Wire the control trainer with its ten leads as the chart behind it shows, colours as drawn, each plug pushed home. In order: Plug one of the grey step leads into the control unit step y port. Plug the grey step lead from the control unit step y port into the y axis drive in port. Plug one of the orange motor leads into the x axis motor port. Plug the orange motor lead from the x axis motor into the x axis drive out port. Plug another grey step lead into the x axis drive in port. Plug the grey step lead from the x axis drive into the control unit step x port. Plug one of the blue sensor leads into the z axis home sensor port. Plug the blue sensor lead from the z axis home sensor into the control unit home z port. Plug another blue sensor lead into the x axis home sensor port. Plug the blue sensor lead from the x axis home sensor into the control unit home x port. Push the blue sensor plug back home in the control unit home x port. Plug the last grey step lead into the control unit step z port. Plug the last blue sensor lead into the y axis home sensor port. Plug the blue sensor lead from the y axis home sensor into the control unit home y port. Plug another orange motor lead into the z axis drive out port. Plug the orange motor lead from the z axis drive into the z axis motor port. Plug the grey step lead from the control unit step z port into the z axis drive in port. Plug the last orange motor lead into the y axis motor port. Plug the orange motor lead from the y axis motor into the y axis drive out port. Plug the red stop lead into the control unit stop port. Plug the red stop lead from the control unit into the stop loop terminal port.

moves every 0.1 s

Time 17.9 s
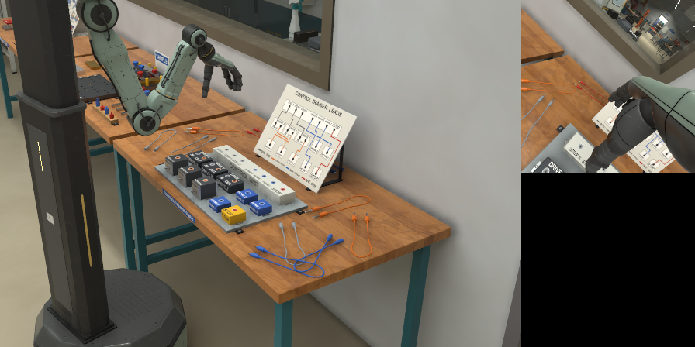C526 R463696831500600500572500570115t519487648i527625649m505626650r484626645e399708785

hold
B499500502
B495500508
B489500516
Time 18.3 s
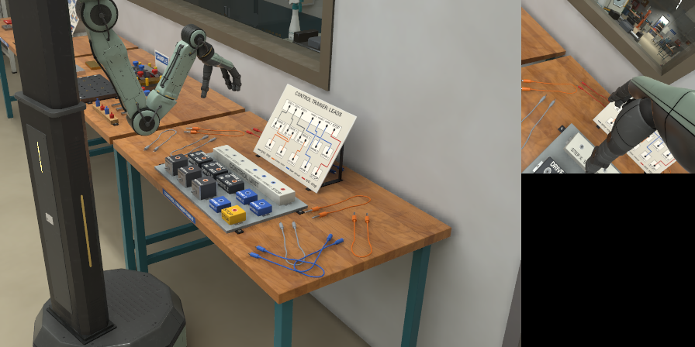C526 R462696831500600500571500571115t519487648i527625649m505626650r484626645e398708784

B484500524
R498499499 B479499532
B474499539
R499500501 B470499544
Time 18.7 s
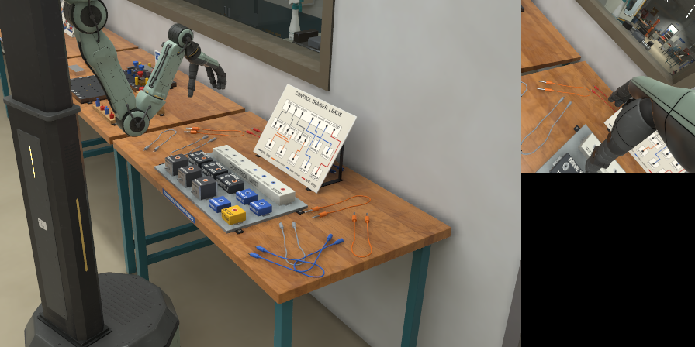C526 R446696834500600500563500578115t519487648i527625649m505626650r484626645e389708782

B467499550
B463498556
B460498560
R499499499 B458498562
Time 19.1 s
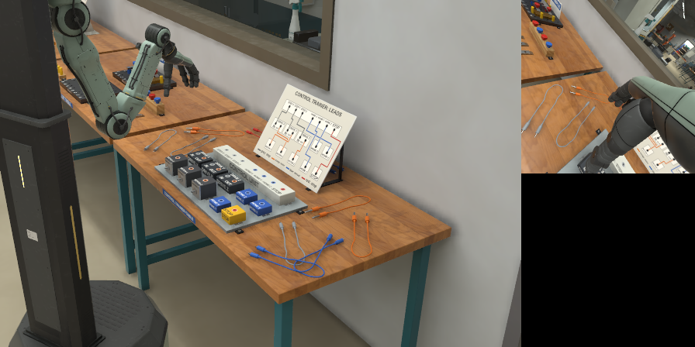C526 R420696836500600500548500588115t519487648i527625649m505626650r484626645e374708775

B457497564
B456497566
R500500500 B456497565
B456497564
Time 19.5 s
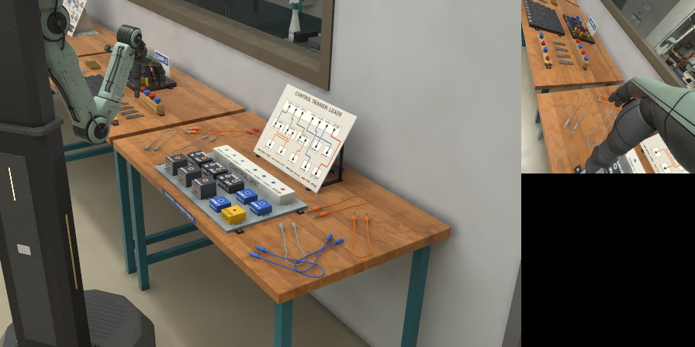C526 R390696833500600500529500596115t519487648i527625649m505626650r484626645e358708763

B457497563
B459497560
B462498556
B465498551
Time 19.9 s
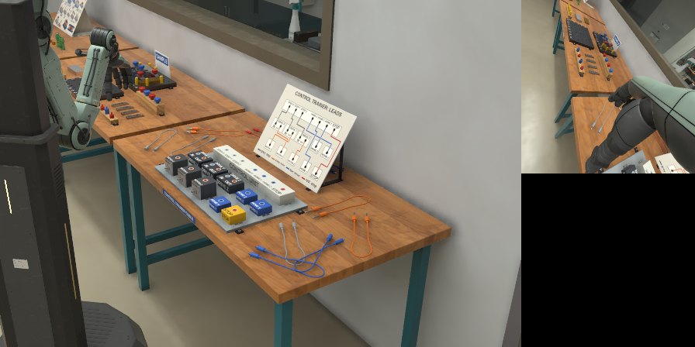C526 R365696824500600500512500599115t519487648i527625649m505626650r484626645e345708750

B468498548
R501500500 B472498542
B476499534
B481499526
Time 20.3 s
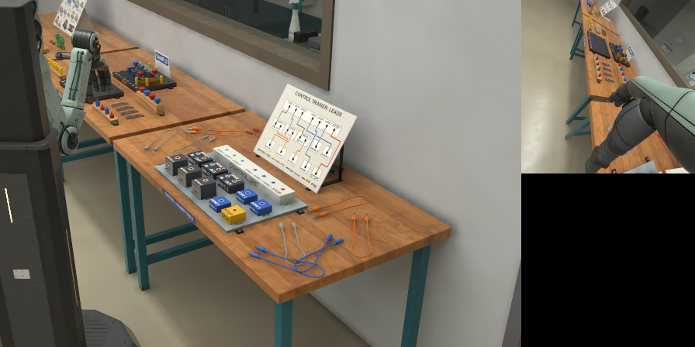C526 R349696815500600500499500600115t519487648i527625649m505626650r484626645e338708739

B486499520
R501501501 B492499513
R501501501
B500499499
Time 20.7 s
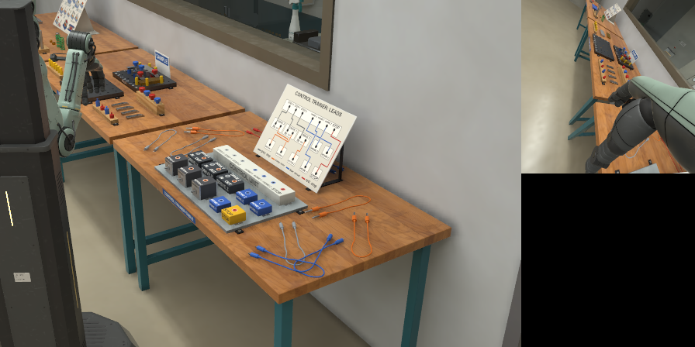C526 R346696813500600500497500600115t519487648i527625649m505626650r484626645e336708735

B500499493
B500499485
B500499477
R501499500 B500499471
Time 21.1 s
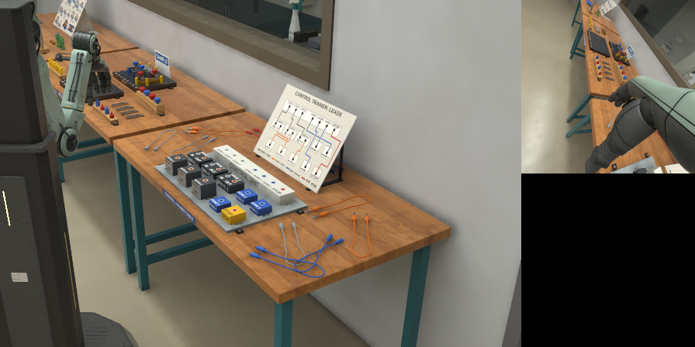C526 R352696812500600500502500600115t519487648i527625649m505626650r484626645e338708734

B500499465
B500499460
B500499454
R500500499 B500499449
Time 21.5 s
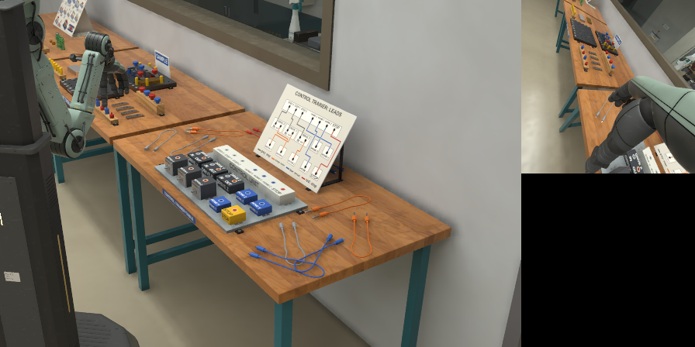C526 R366696809500600500513500599115t519487648i527625649m505626650r484626645e345708733

B500499445
B499499442
R501500500 B499499438
B500499435
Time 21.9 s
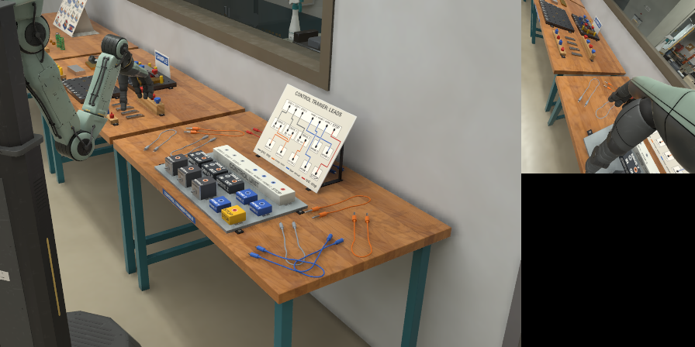C526 R391696798500600500533500594115t519487648i527625649m505626650r484626645e353708729

B500499433
B499499433
B499499432
B499499432
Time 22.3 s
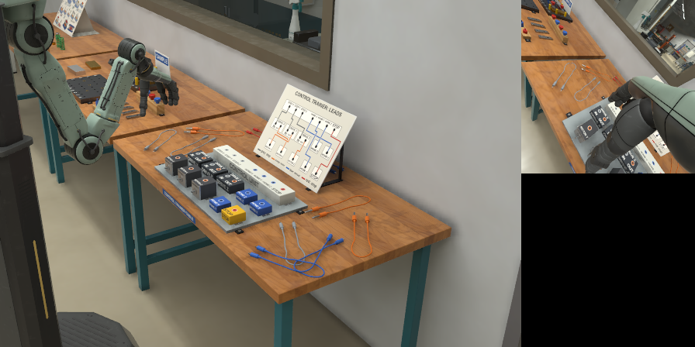C526 R413696783500600500552500586115t519487648i527625649m505626650r484626645e361708723

B499499433
B499499435
B500499436
B499499439
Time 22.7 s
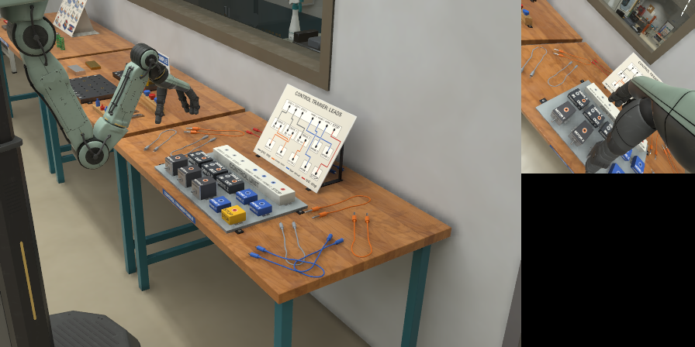C526 R431696764500600500568500574115t519487648i527625649m505626650r484626645e368708716

B499499443
R499500500 B499499446
B499499451
B499499456
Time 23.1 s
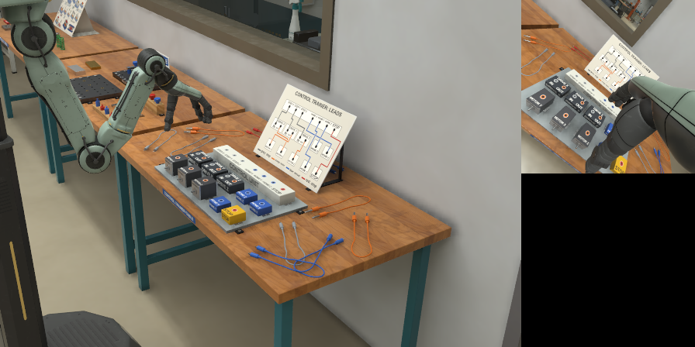C526 R442696747500600500578500562115t519487648i527625649m505626650r484626645e373708709

B499499461
B499499467
B499499473
B500499479
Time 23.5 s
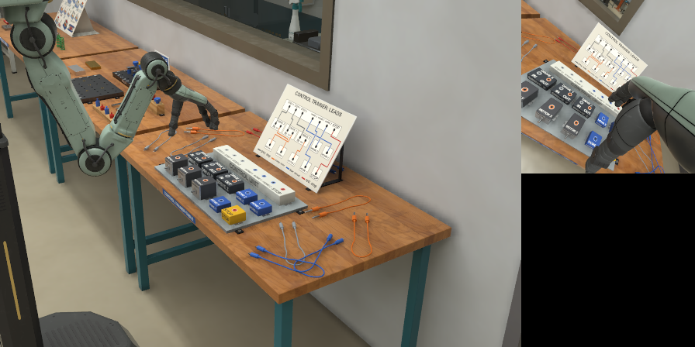C526 R447696735500600500584500554115t519487648i527625649m505626650r484626645e375708704

R500500501 B500499486
R500500502 B499499494
hold
hold
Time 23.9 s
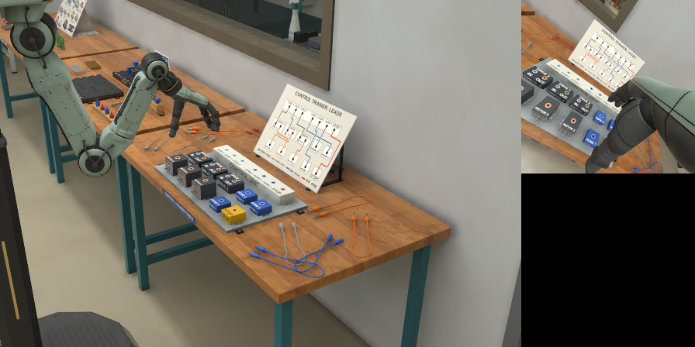C526 R448696734500600500585500553115t519487648i527625649m505626650r484626645e375708703

hold
hold
B500500500
Ri499500500m500492500r500498500
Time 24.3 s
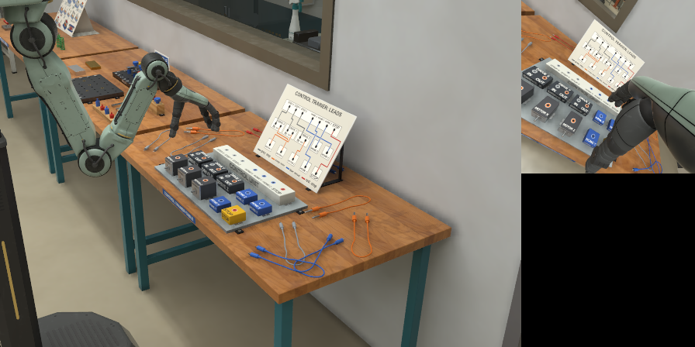C526 R448696734500600500585500553115t519487648i527625649m505625650r484626645e375708703

Ri496500500m500469494r500477500
Ri494500499m501441472r501439484
Ri494500499m502440447r502428448
Rm502465454r502454439
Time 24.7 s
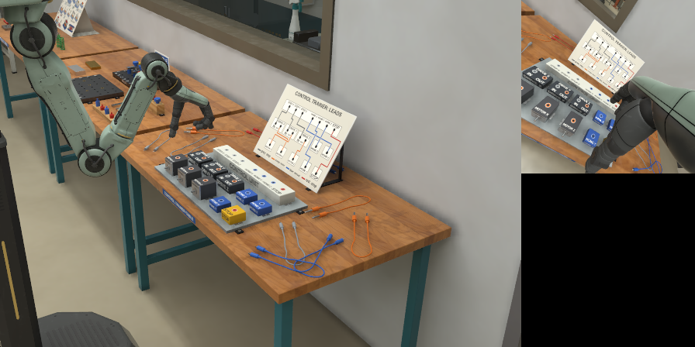C526 R448696734500600500585500553085t519487647i521625648m507557608r485552609e375708703

Rm501489475r502486456
Rm501497492r501498487
Rm501499494r501500495
hold
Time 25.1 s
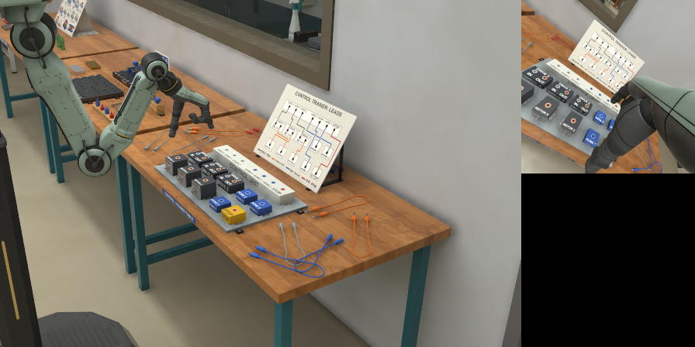C526 R448696734500600500585500553082t519487647i520625648m508553591r487548581e375708703

Rm500500497r500501497
hold
hold
R502501501501500501500t500501500i500496501
R504502503503501502500t500504501i500489502
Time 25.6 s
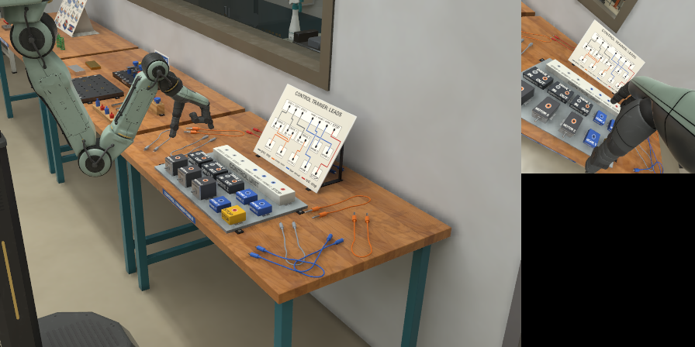C526 R448696734499600501585500552080t520488648i520622649m508552590r487548580e375708703

R508503504506502503500t500507501i500487501
R511504506509503504500t500509501i500488501
R515506508512504505500t500510500i500490500
R517508510514504506500t500510500i500490498
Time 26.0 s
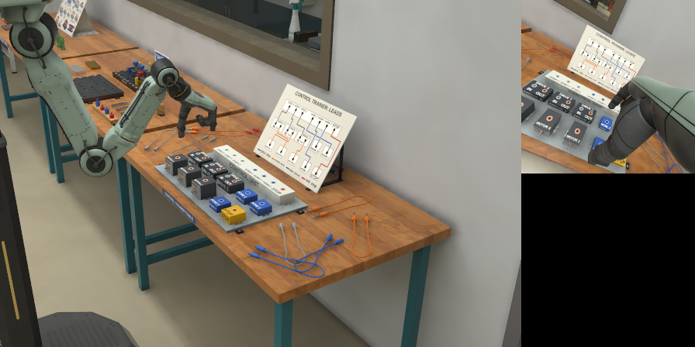C526 R453698738492598516588499548060t520500649i520606650m508552590r487548580e377707701

R518508511515504507500t500510500i500489492
R519508511516505507500t500510500i501490487
R519509512516505506500t500510495i502491484
R519509512516505506500t501511487i502491489
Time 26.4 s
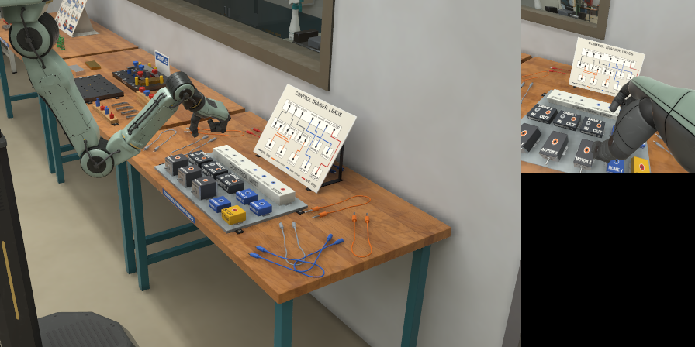C526 R461702744483591539591499542039t520513646i522591633m508552590r487548580e379707699

R519509511516505507500t501509484i501491494
R518509511515505506500t501509485i501490498
R515508510513504505500t501509492i501495500
R512506508511503504500t501510496i501496500
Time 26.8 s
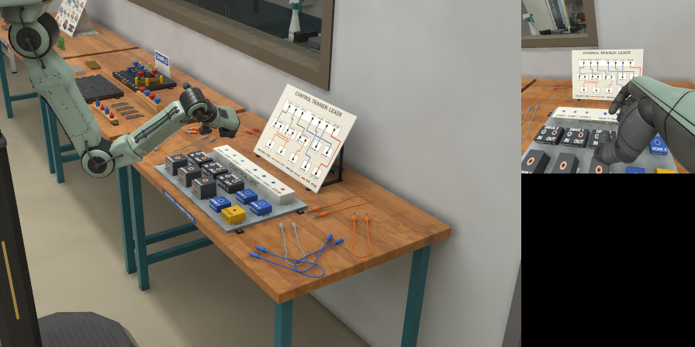C526 R468705750477578558593500537022t522526629i523581630m508552590r487548580e380706698

R509503505507503502500t501509499i500498500
R505502503504502501500
R502501502502501501500t500499499i500498499
Rt500502498i501494498m500500497r500500497
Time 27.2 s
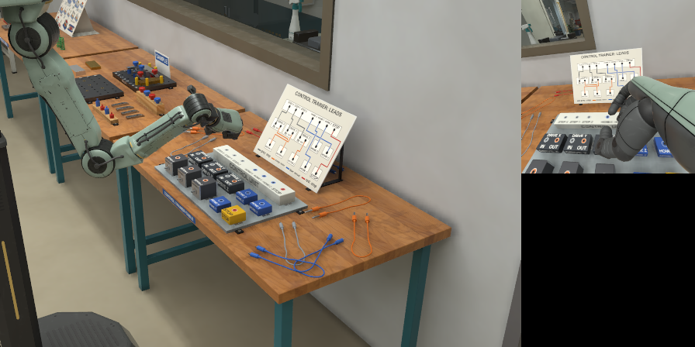C526 R470705751476574563594500535015t522531628i523578630m508552589r487548580e381706698

Rt500499500i500500501m500501500r499500500
Ri500500501m500500501r500500501
Rt500501501i499503501
hold
hold
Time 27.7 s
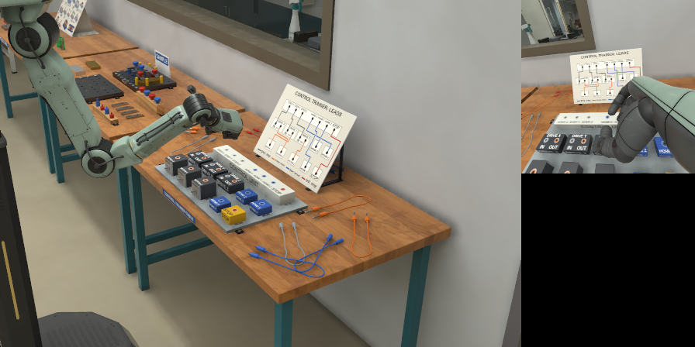C526 R470706751477574563594500535013t522534628i523579630m508552590r487548580e380706698

R500500500500499499500
R501500501499497499500
R502500501498494498500
R503500502498491497500
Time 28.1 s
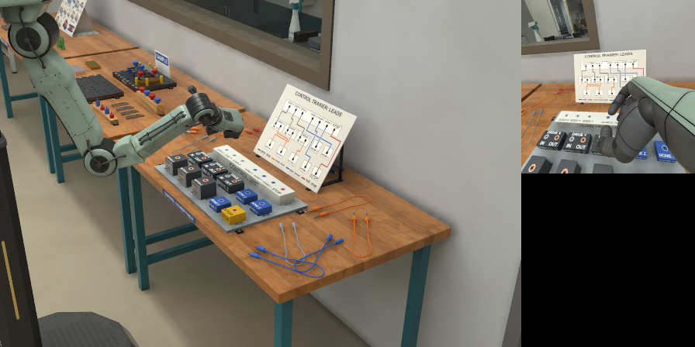C526 R471706751475576560591498541012t522534628i523579630m508552590r487548580e382706698

R504500503497489497500
R504499503496487496500
R504499503496486495500
R505499504496485495500
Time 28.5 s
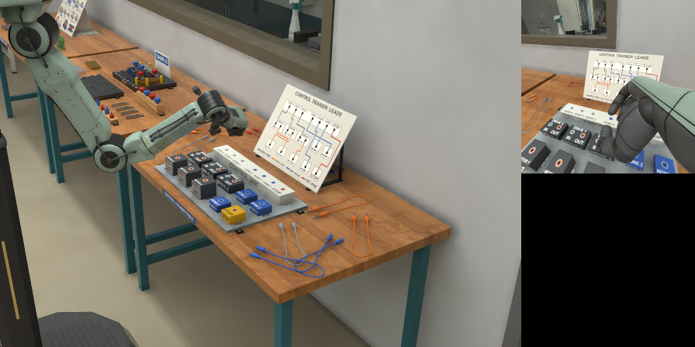C526 R472706752469581549581495559012t522534628i523579630m508552590r487548580e390702699

R505499504495485495500
R505499504495485495500
R504499504496485495500
R504499504496486495500
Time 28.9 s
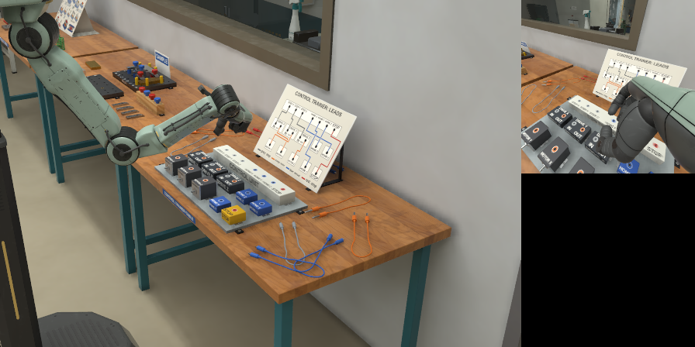C526 R474706754465587536565494576012t522534628i523579630m508552590r487548580e399697700

R504499504495486495500
R504499504495485495500
R505500504496485495500
R505500504496486495500
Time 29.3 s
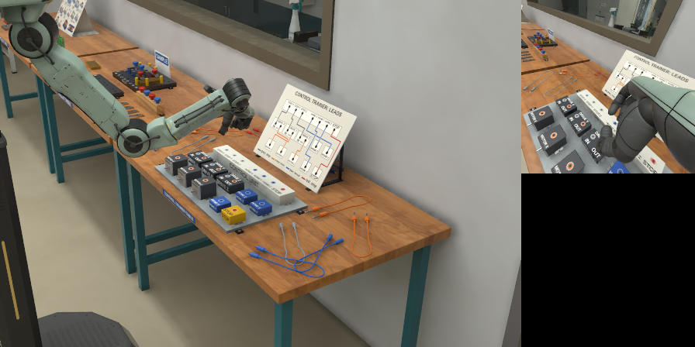C526 R476706755465591522545495589012t522534628i523579630m508552590r487548580e407691703

R504499504496486495500
R503499503496486495500
R503499503496488496500
R503499503497491497500
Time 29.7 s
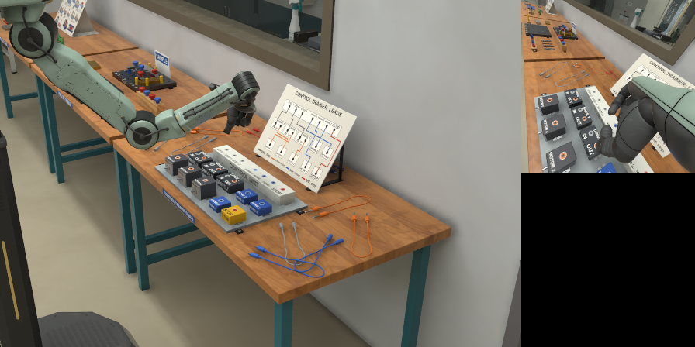C526 R477706756468594510527499596012t522534628i523579630m508552590r487548580e413686707

R502500502498494498500
R501500501499496498500
hold
hold
hold
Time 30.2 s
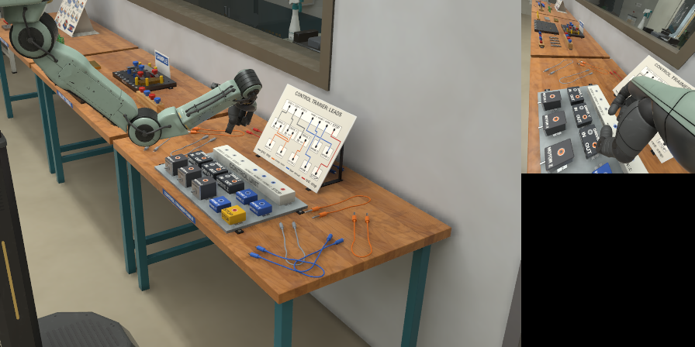C526 R478706756470595507522499598012t522534628i523579630m508552590r487548580e414684708

R498499502500502500500
R496498505500503500500
R493497510501506500500
R490497515501510500500
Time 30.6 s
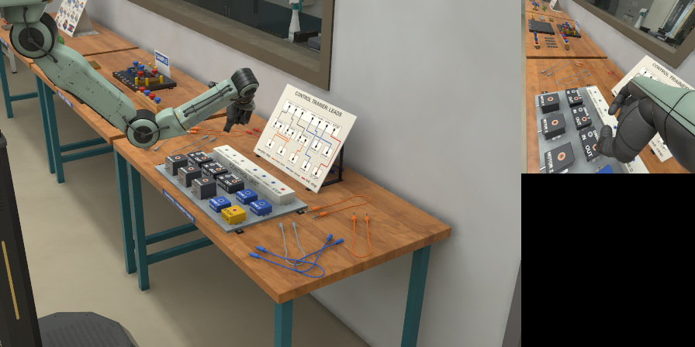C526 R476705758471595510527499596012t522534628i523579630m508552590r487548580e412686708

R486497520502514500500
R484497523502516500500
R483498525502516500500
R484499523503516500500
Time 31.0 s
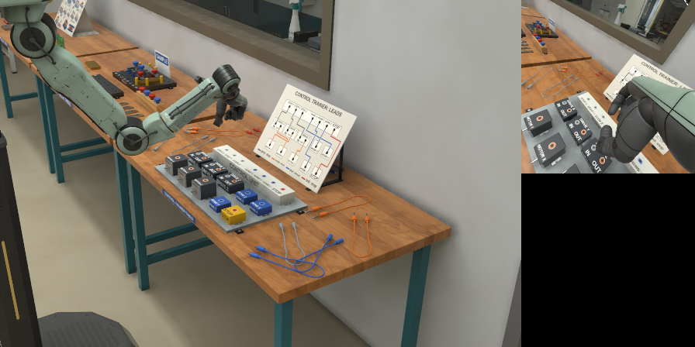C526 R470704769474595518548496587012t522534628i523579631m508552590r487548580e402694711

R486499520503515500500
R488499516502512500500
R492500510501508500500
R496500506501504500500
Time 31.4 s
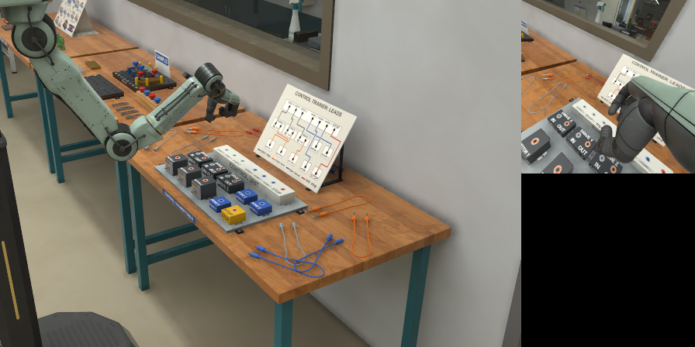C526 R465703776478594526564494577012t522534628i523579631m508552590r487548580e393699712

hold
R500500501500500500500
hold
hold
B501500500
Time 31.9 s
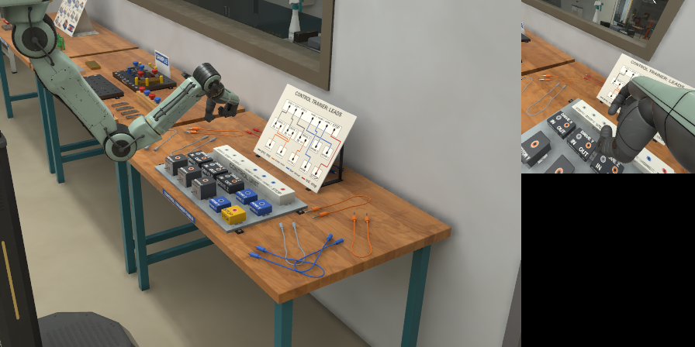C526 R465703777478594526565494576012t522534628i523579630m508552590r487548580e393699712

B508500500
B520500500
R502501501 B533500501
B543500502
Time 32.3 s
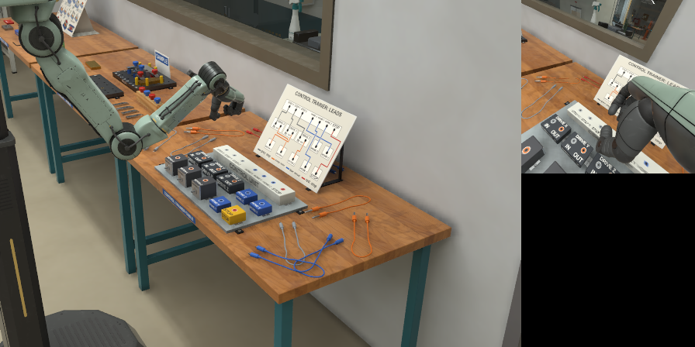C526 R471703780479594526565493576012t522534628i523579630m508552590r487548580e399699716

B549500502
B549500501
B543500500
B534500500
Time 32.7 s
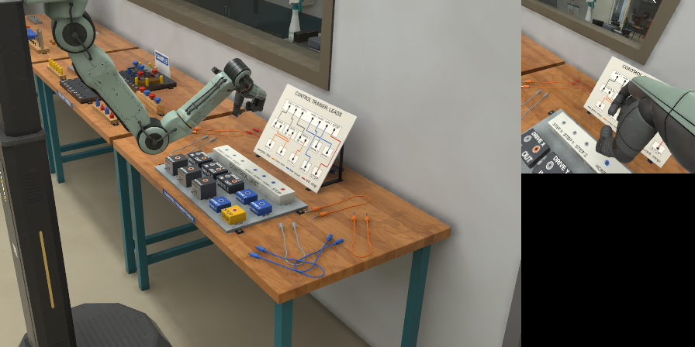C526 R490704792478594526565494576012t522534628i523579630m508552590r487548580e417699727

B521500500
hold
hold
hold
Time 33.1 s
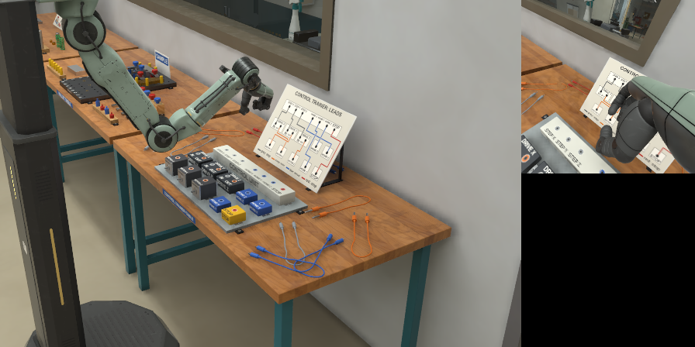C526 R494703795478594526565494576012t522534628i523579630m508552590r487548580e422699730

hold
hold
hold
hold
